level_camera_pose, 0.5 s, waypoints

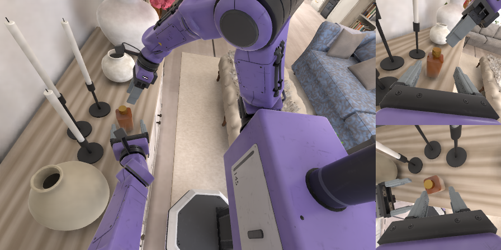R -130 460 436, -41 87 -27, -22 20 96, 51. L -124 498 326, -30 30 91, 95 -1 31, 80. Camera 1423, 13 81 58, 99 -16 0
R467615359459587473478520596051 L469625331470530591595499531080

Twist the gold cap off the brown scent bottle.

R466615357466592478479516597048 L468625332470530590595500532080
